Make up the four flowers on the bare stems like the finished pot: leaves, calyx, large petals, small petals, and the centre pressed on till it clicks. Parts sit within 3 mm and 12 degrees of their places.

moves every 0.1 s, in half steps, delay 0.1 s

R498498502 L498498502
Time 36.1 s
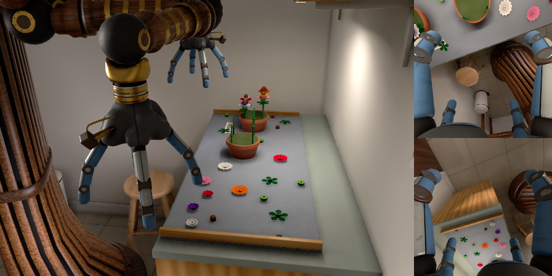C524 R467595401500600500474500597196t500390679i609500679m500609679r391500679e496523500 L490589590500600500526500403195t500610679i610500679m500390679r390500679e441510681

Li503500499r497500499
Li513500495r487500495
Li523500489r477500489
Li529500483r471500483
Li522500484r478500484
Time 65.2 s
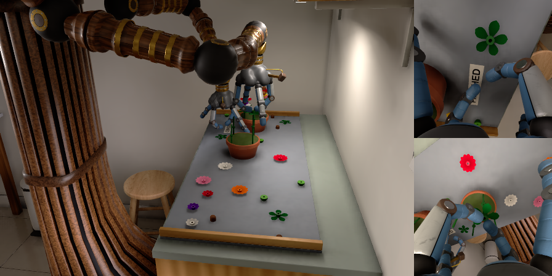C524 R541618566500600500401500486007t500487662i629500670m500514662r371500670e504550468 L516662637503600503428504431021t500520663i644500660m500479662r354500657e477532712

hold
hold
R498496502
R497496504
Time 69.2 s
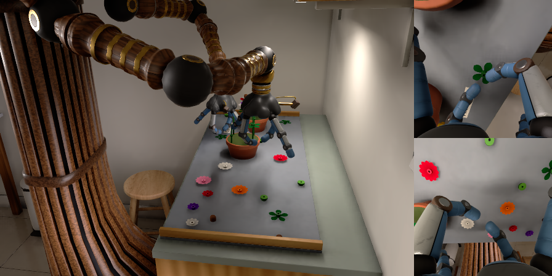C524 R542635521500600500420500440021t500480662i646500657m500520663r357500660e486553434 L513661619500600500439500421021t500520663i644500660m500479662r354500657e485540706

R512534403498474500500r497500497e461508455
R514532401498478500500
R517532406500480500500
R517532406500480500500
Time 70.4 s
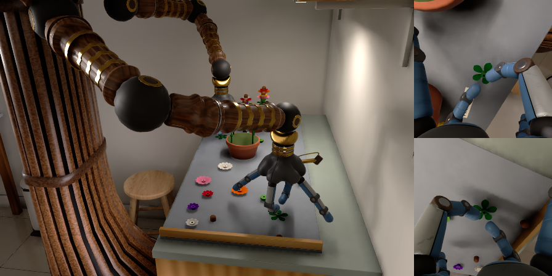C524 R550660472499600500443500417021t500480662i646500657m500520663r354500657e467558416 L513661619500600500439500421021t500520663i644500660m500479662r354500657e485540706

hold
hold
hold
hold
L496510499
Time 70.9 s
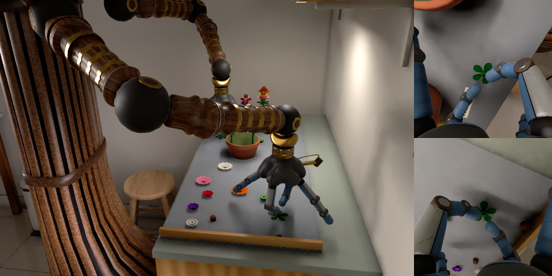C524 R550661472500600500443500418021t500480662i646500657m500520663r354500657e467558417 L513661619500600500439500421021t500520663i644500660m500479662r354500657e485540706

L494520501
L496520501
L498516500
L498512500
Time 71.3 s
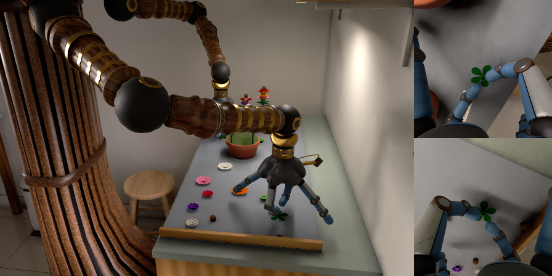C524 R550661472500600500443500418021t500480662i646500657m500520663r354500657e467558417 L512664619500600500439500421021t500520663i644500660m500479662r354500657e485542706

L498506500
L498502500
hold
hold
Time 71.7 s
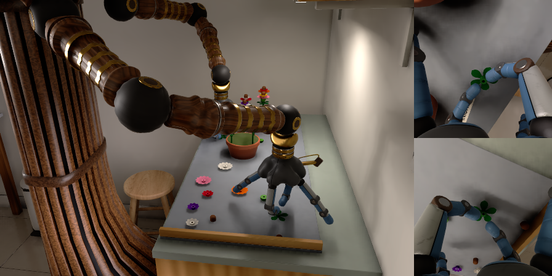C524 R550661472500600500443500418021t500480662i646500657m500520663r354500657e467558417 L512667619500600500439500421021t500520663i644500660m500479662r354500657e485544705

L498502500t500497500i502500498m500502500
L496504501t500495500m500504500
Lt500495500m500505500
Lt500495501m500504501
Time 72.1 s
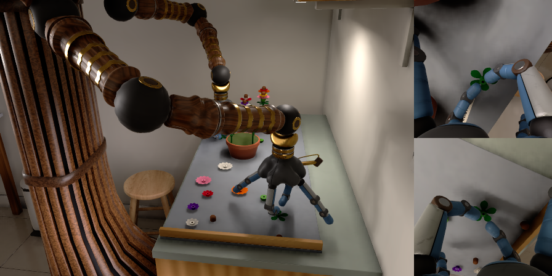C524 R550661472500600500443500418021t500480662i646500657m500520663r354500657e467558417 L512667619500600500439500421013t500516662i643500661m500483662r354500657e484544705

Lt500501501m500504501
Lt500501500m500501500
Lt500498498i501500499m500503497r504500503
Li497500503m500503497r507500506
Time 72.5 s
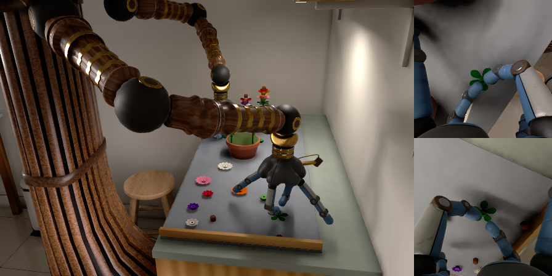C524 R550661472500600500443500418021t500480662i646500657m500520663r354500657e467558417 L512667620500600500439500421010t500515663i643500661m500486663r354500657e484544705

Lt500496498i494500505r508500506
L498498500i494500505r508500506
L498490500i494500504r508500506
L498480500i496500503r508500505e500494502
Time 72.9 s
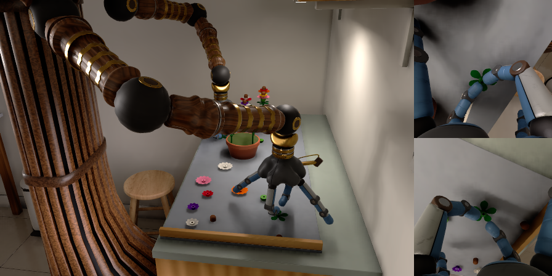C524 R550661472500600500443500418021t500480662i646500657m500520663r354500657e467558417 L512667619500600500439500421008t500513662i636500666m500485662r364500665e484544705

L498462500i497500502m500504498r508500505e499482504
L498444500i495500503r508500505
L498430498i497500502r507500504
L497420495i496500502r507500504
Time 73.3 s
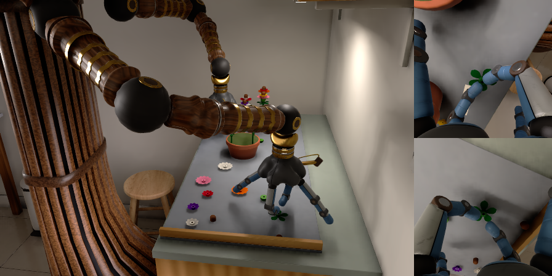C524 R550661472500600500443500418021t500480662i646500657m500520663r354500657e467558416 L512657619500600500439500421008t500513662i630500670m500485662r373500671e484539707

L497410493i496500502
L494404489500502500500t500498499e502436502
Re505502505 L491408482500506502500i495500502e505444497
L486420473500506502500i495500502
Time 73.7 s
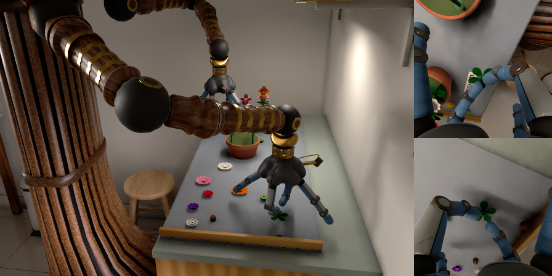C524 R550661472500600500443500418021t500480662i646500657m500520663r354500657e467558417 L511635617500600500438500422007t500513662i625500673m500486662r379500674e483522708

L481448452500508500500i496500502
L480472434500512500500
L485482417500514502500
L493484406500512500500
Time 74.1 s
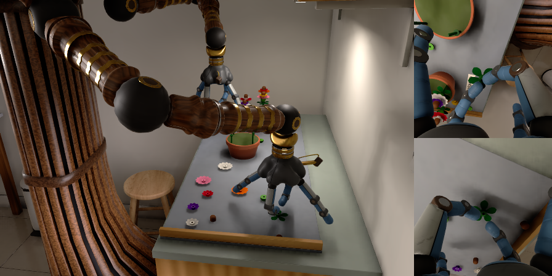C524 R550661472500600500443500418021t500480662i646500657m500520663r354500657e467558416 L508627606500600500433500426007t500513662i621500674m500486662r379500674e489519703

L505486404500506500500
L519488406
L535494410
L544502416
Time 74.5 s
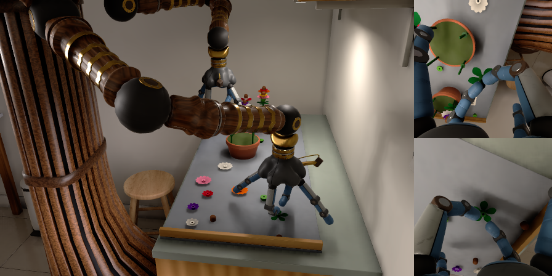C524 R550661472500600500443500418021t500480662i646500657m500520663r354500657e467558416 L512624583500600500430500429007t500513662i621500674m500486662r379500674e509521681

L542508430
L533512445
L521514467498498498500
L508514485
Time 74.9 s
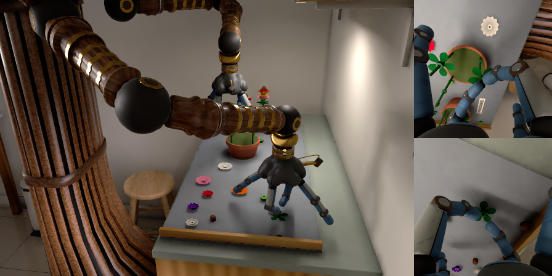C524 R550661472500600500443500418021t500480662i646500657m500520663r354500657e467558416 L520627570499600500430500428007t500513662i621500674m500486662r379500674e516525669

L501508496
L498502502
L499500504500500500500
hold
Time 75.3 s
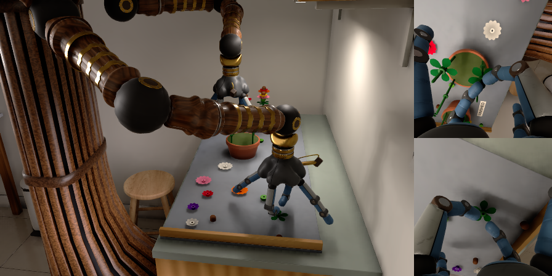C524 R550661472500600500443500418021t500480662i646500657m500520663r354500657e467558416 L520628569500600500430500428007t500513662i621500674m500486662r379500674e517526668

hold
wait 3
L497498504
hold
hold
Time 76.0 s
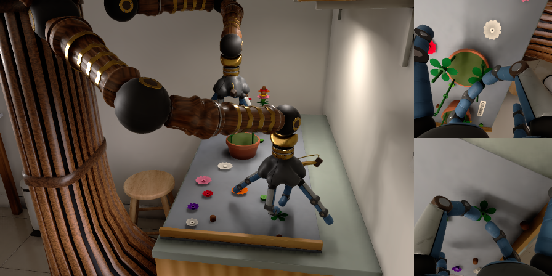C524 R550661472500600500443500418021t500480662i646500657m500520663r354500657e467558416 L520628569500600500430500428007t500513662i621500674m500486662r379500674e517526668

hold
R496510499 L496500499
R494520497 L494502497e500514500
R494522497e499520508 L496504499e500514498
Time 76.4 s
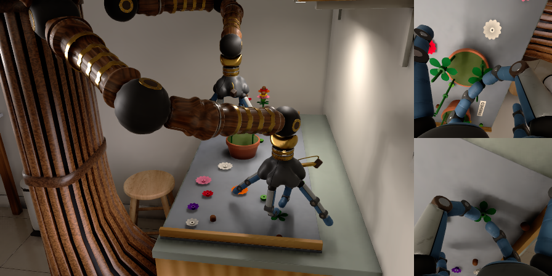C524 R549663471499600500443500418021t500480662i646500657m500520663r354500657e467559417 L520629569500600500430500428007t500513662i621500674m500486662r379500674e517527668

R496516499e499522506 L498508502
R496512501 L498508502
R500502500498500498500 L498506500
L498512502
